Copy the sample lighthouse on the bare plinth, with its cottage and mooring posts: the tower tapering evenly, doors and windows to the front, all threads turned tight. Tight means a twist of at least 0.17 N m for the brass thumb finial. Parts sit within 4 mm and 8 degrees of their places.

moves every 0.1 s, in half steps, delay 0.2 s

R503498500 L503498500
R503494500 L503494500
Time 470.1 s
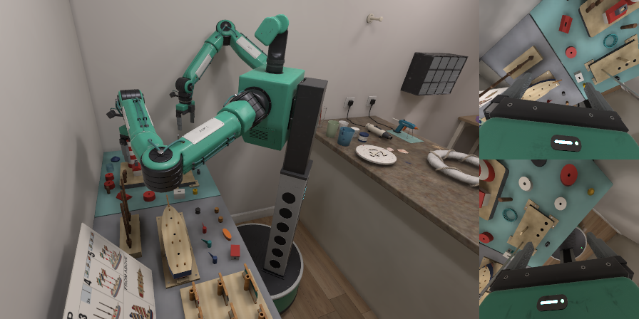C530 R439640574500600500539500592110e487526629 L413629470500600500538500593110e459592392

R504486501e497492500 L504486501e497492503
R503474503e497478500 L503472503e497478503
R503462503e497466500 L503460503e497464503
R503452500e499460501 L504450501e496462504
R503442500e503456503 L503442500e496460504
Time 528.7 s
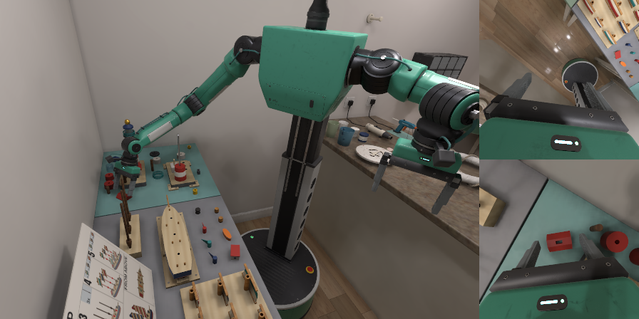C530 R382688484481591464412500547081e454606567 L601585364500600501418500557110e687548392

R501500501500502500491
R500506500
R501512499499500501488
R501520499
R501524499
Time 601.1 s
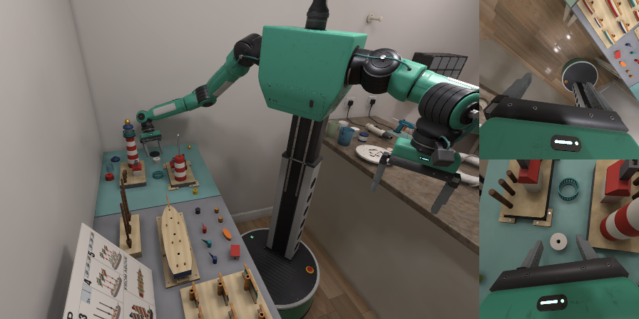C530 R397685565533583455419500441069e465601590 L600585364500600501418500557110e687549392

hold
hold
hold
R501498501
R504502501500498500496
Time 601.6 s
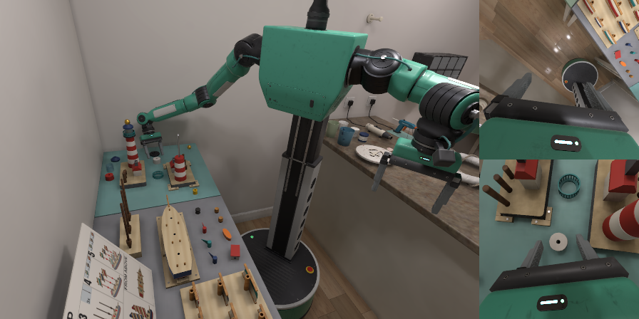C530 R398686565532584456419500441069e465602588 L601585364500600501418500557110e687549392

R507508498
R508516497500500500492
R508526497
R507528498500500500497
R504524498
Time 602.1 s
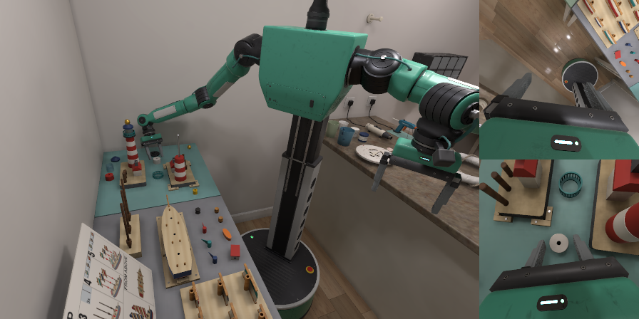C530 R399689564533584456420500441057e465603587 L601585364500600501418500557110e687549392

R503514500
hold
hold
R501498501500500500481
hold
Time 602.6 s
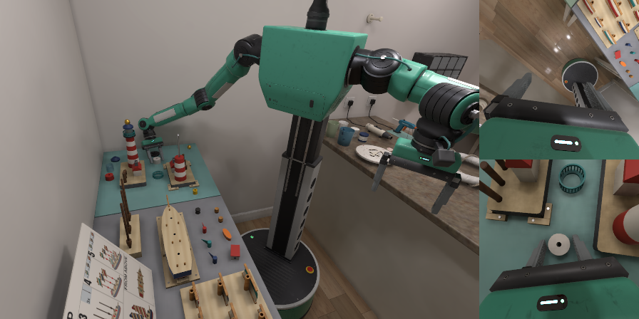C530 R399694564533584456420500440054e464604584 L601585364500600501418500557110e687549392

hold
hold
R501498501501500501493
R501498501500500500504
hold
hold
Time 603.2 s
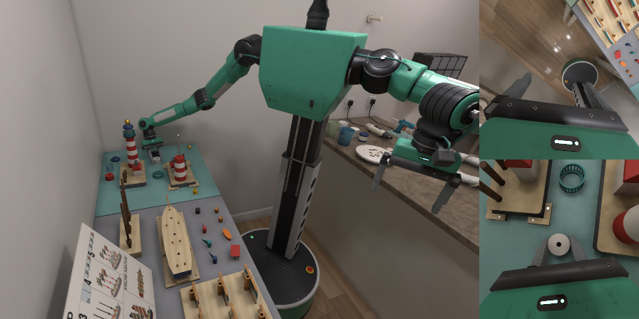C530 R399694564533584457420500440042e464604584 L601585364500600501418500557110e687549392

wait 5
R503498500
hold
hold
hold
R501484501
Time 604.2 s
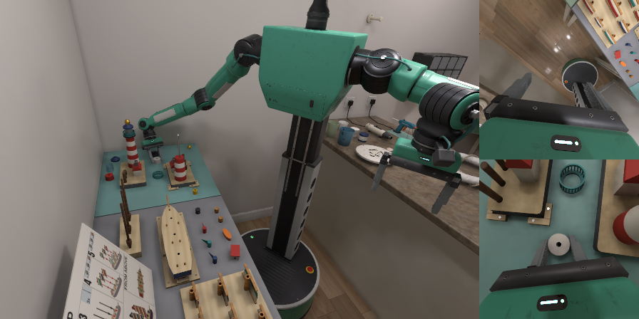C530 R400694564533584456420500440042e464604584 L601585364500600501418500557110e687549392

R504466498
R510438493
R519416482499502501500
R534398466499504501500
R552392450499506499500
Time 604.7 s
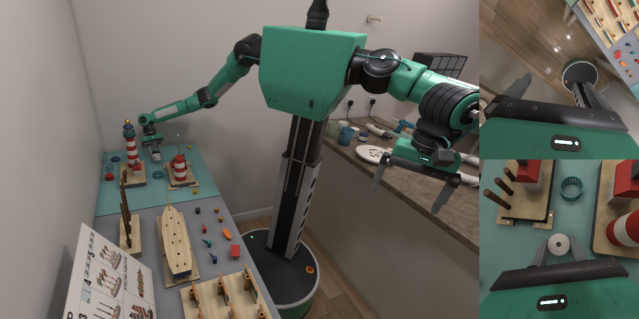C530 R400685563532584457420500441042e467603589 L601585364500600501418500557110e687549392

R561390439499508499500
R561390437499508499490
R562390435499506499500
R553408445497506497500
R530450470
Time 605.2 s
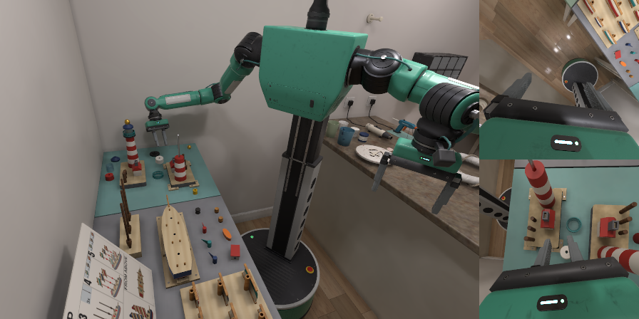C530 R412660550529585455416500445033e484600604 L601585364500600501418500557110e687549392

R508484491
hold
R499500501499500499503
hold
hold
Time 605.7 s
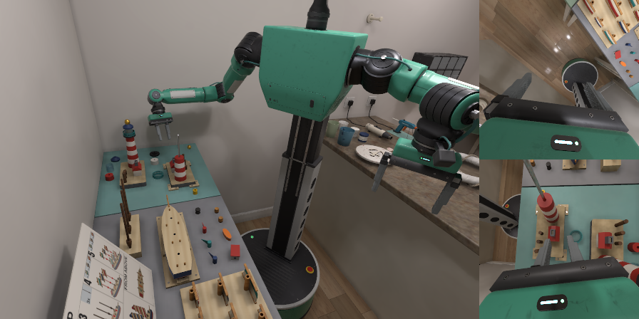C530 R419648543529584454415500447035e488600606 L601585364500600501418500557110e687549392

R497506506
R488518513500498500508
R474536525
R460552534500496500510
R449570543500494500500
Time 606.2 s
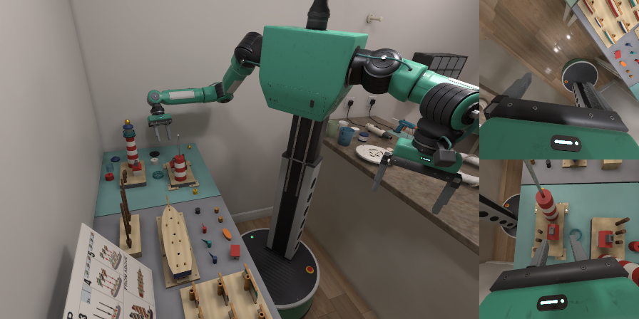C530 R417651545529584454415500447044e487600606 L601585364500600501418500557110e687549392

R440580551501494501509
R437588556501494501500
R440588553500494503505
R454582542500496503500
R468572525501498501500
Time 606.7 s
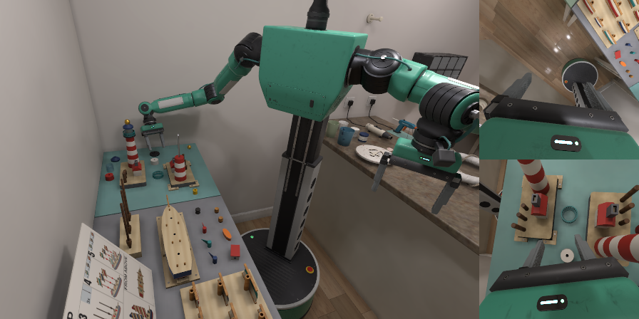C530 R402671557532583455418501442068e475600599 L601585364500600501418500557110e687549392

R488554510501498501500
R499534501
R503516497
hold
hold
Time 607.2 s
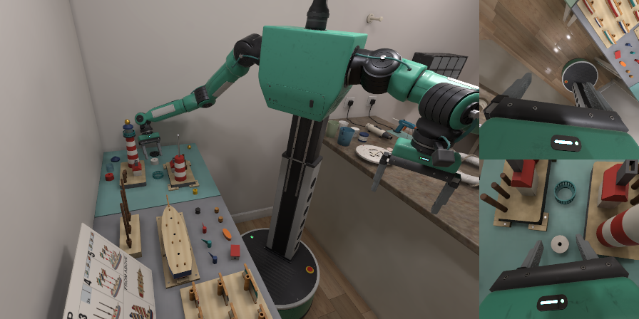C530 R397686561533583456419500441068e464602588 L601585364500600501418500557110e687549392

hold
R501506501501500501496
R503514503501500501489
R503526503
R501532501500500500497
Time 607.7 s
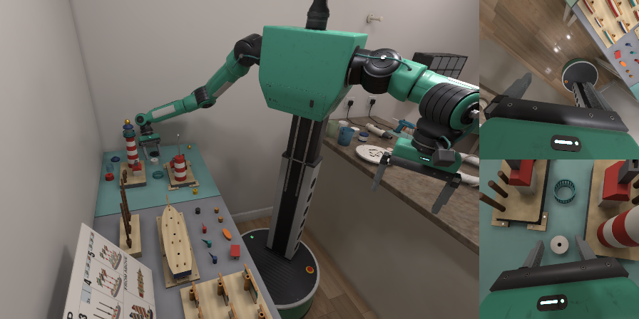C530 R397687561532584456419500441057e464602587 L601585364500600501418500557110e687549392

R501528501
R503520500
hold
R501502501
hold
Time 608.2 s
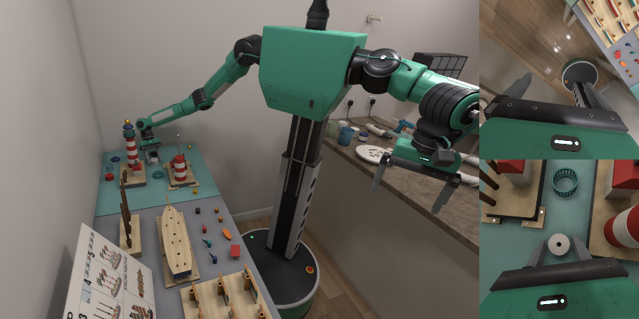C530 R397694561532584456419500441054e462604583 L601585364500600501418500557110e687549392

hold
hold
R501498501500500500481
hold
hold
hold
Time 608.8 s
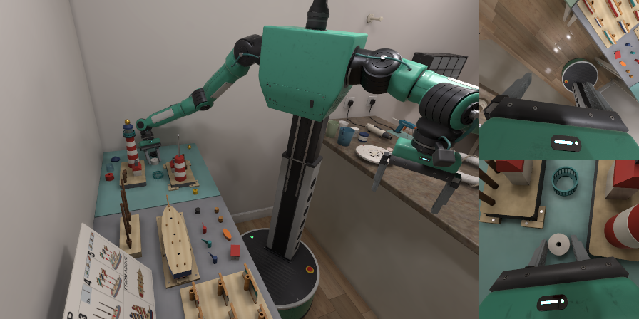C530 R397694561532584456419500441048e461604582 L601585364500600501418500557110e687549392

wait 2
R503484500
R504466498
R511438494
R521416484499502501500
R537400469499504501500
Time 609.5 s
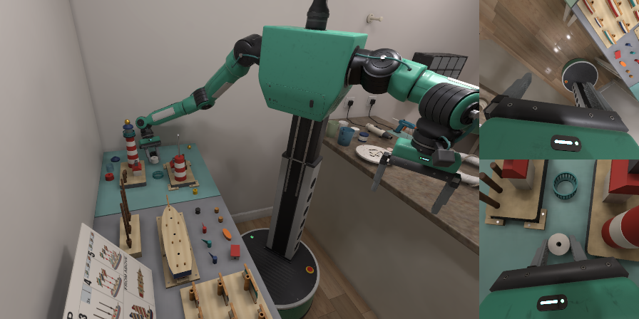C530 R397689560532584457419500441042e463603585 L601585364500600501418500557110e687549392

R553390454499506499500
R563386444499508499500
R565390441499508499500
R567390439497506497500
R564390439497506497500
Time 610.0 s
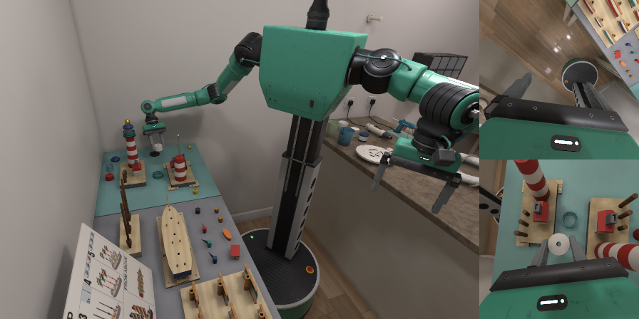C530 R409663550529585456417499445042e479600601 L601585364500600501418500557110e687549392

R564392439497506497500
R567394439499508499500
R570396436499508499500
R572402433499508499500
R571422435497506497500
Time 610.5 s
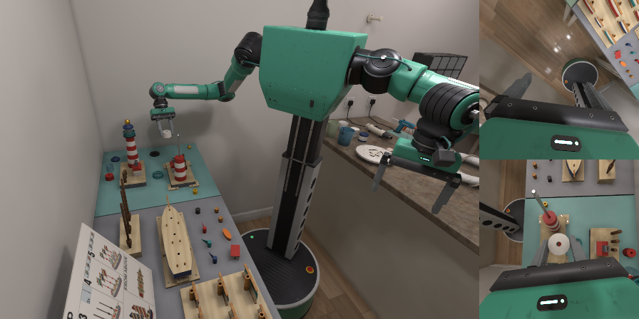C530 R426635534526585454413500451042e490598608 L601585364500600501418500557110e687549392

R565446441497506497500e511516491
R548476457499506499500
R529498475
R512504490
R504502498499500499504
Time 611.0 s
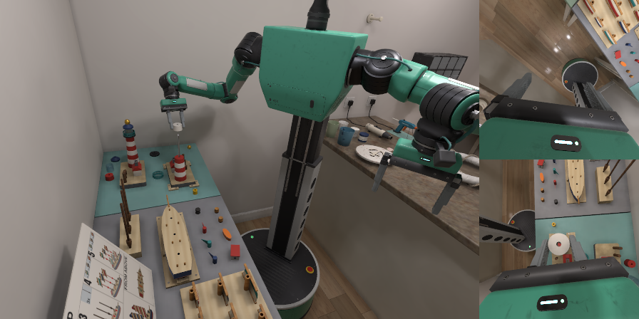C530 R441621520524584452410500456042e493600607 L601585364500600501418500557110e687549392

hold
hold
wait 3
R500500503
R499500504
R499500504
